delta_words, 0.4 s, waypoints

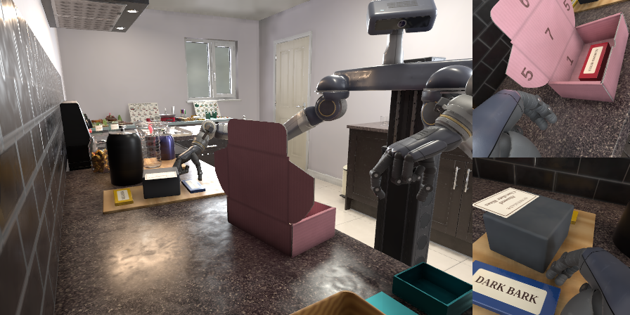R -190 323 1103, 16 87 -47, -92 -5 -39, 68, tips 16 5 125, 24 88 125, 7 88 125, -10 40 66, -22 39 59. L 316 199 551, -9 100 2, 99 9 -12, 62, tips 15 -8 124, 24 -85 125, 6 -85 125, -10 -40 66, -21 -39 59. Base. Camera 350, 0 22 98, 100 2 0

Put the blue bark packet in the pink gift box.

R right 1 down 4 near 2 tipaway 0 close 12t500510500i500495500m500495500r500500499l500500500 L right 0 close 1t500500500i500500500m500500500r500500500l501500500 B500500500
